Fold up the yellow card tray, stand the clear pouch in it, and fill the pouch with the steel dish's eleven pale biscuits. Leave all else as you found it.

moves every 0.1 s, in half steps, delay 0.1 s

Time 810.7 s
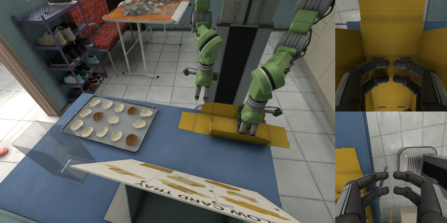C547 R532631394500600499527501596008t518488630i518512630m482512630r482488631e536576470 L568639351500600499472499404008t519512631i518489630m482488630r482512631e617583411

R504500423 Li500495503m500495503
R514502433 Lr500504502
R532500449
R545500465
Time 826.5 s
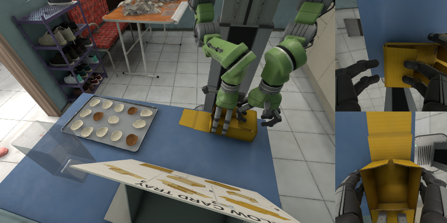C547 R546627359500600500533500594125t519429647i518570647m482570647r482430647e537577435 L572622350500600500406500533048t518532630i518468631m482468631r482532631e618574411

L498516505t500496500i500505500m500505500r500495500
Ri500501500m500501500 L495530507500498500500i500505500m500505500
L498538505t500494500i500505500m500505500r500495500
L503536501i500505500m500505500r500495500
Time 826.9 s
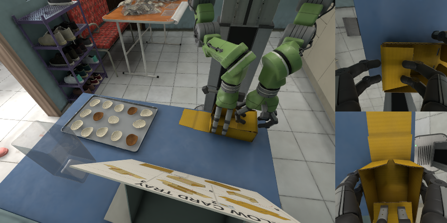C547 R546627359500600500533500594126t519428647i518572647m482572647r482428647e537577435 L571627351500600500405500532040t518528630i518472631m482472631r482528630e618575411

L505532502t500496500i500505500m500505500r500495500
L505526502t500503500i500499500m500505500r500495500
L507520501t500501500i500503499m500503499r500498499
L506514499t500497498i500509496m500508496r500493497
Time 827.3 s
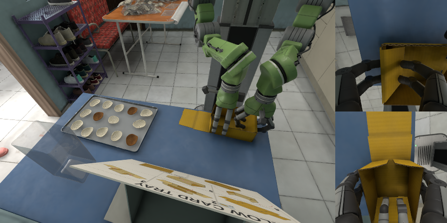C547 R546627359500600500533500594126t519428646i518572647m482572647r482428647e537577435 L572633351500600500405500532035t518526630i518475631m482477631r482522630e618577412

L506510499t500491496i500515493m500513493r500488494
L506506499t500494497i500511495m500510495r500490495
L506504499t500492498i500510496m500510496r500489496
L507502501t500494499i500509498m500509498r500489497
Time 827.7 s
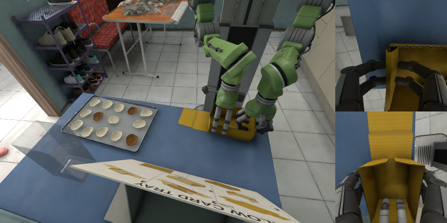C547 R546627359500600500533500594126t519428646i518572647m482572647r482428647e537577435 L574635350500600500405500532016t518518627i518486626m482486626r482516627e619578412

L507500501t500495500
L509502500t500496499i500508497m500509497r500489496
hold
L507502501m500506497
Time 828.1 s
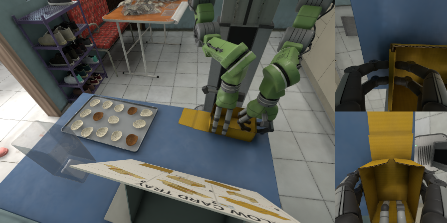C547 R546627359500600500533500594126t519428646i518572647m482572647r482428647e537577435 L575635350500600500405500532006t518513627i518491626m482491626r482512626e619578412

Lt500494499i500509497m500509497r500488496
hold
hold
L501504502
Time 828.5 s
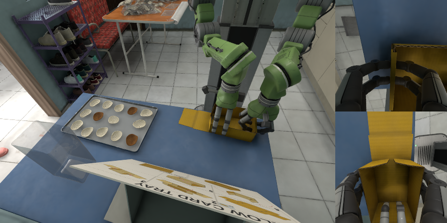C547 R546627359500600500533500594126t519428646i518572647m482572647r482428647e537577435 L575635349500600500405500532003t518511628i518492627m482492627r482511628e620578412

L501510502i500509495m500510495
L501516502
L501520502
L501522502
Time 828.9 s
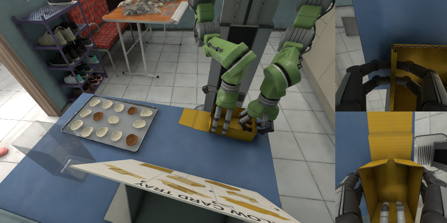C547 R546627359500600500533500594126t519428646i518572647m482572647r482428647e537577435 L575635349500600499405500532003t518511627i518492626m482492627r482511628e620578412

Li500509496m500509496
hold
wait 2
Rt500499500
Ri500501500m500501500r500499500
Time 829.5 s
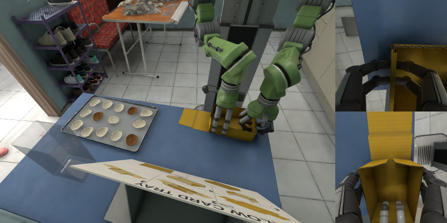C547 R546627359500600500533500594126t519428646i518572647m482572647r482428647e537577435 L575636349499600499405500532003t518511627i518492626m482492626r482511627e620579412

Rt500498500i500502500r500498500
Rm500501500
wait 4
R499456498t500506500i500494500m500494500r500506500 L499506503t500494497i500512494m500513494r500485493
R496420500t500512500i500489500m500489500r500512500 L499492503t500493496i500513493m500513493r500484492
R473436510t500512500i500489500m500489500r500512500 L497490504m500514492
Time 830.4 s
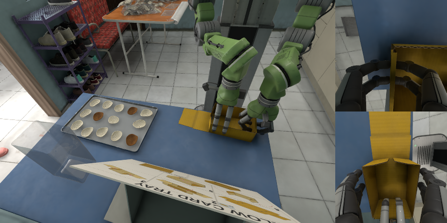C547 R546621359500600499533501594124t519430647i518570647m482570647r482430647e537576435 L575635349500600500405500532003t518510627i518492627m482492627r482510628e620578412

R450478520t500509500i500489500m500489500r500511500 Lr500484490
R437498527t500506500i500489500m500489500r500511500 L500496504i500513492
R435502528t500505500i500489500m500489500r500511500
R436504525t500505500i500489500m500489500r500511500
